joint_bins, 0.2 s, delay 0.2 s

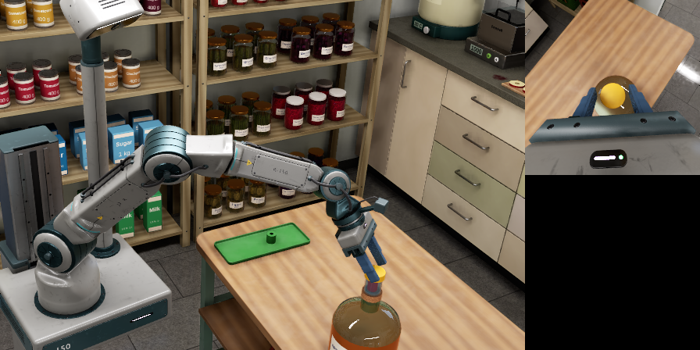R joints -32 38 31 76 -44 44 -135, 533 529 1126, 47 32 -82, 54 -84 -1, 56. Torso joints 554. Base. Camera 1417 -491 2107, -69 53 -50, 58 81 6

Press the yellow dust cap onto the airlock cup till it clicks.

132 112 133 139 134 132 127 244 128 128 128 128
